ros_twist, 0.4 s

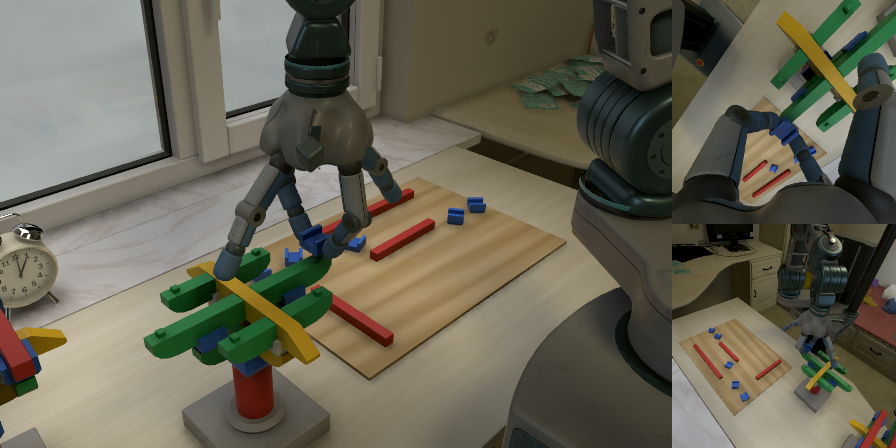R 396 190 221, 0 1 -100, 100 0 0, 25, tips 0 -22 157, 115 0 145, 0 22 157, -116 0 145. Base. Camera -33 565 568, 63 -59 -51, -68 -73 1

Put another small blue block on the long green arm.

twist: {linear: {x: 0.001, y: 0.000, z: -0.025}, angular: {x: 0.00, y: 0.00, z: 0.00}}
gripper: {position: 0.010}
thumb: {thumb_x: 0.000, thumb_y: 0.000, thumb_z: 0.000}
index: {index_x: 0.000, index_y: 0.000, index_z: 0.000}
middle: {middle_x: 0.000, middle_y: 0.000, middle_z: 0.000}
ring: {ring_x: 0.000, ring_y: 0.000, ring_z: 0.000}
cmd_vel: {linear: {x: 0.000, y: 0.000}, angular: {z: 0.000}}
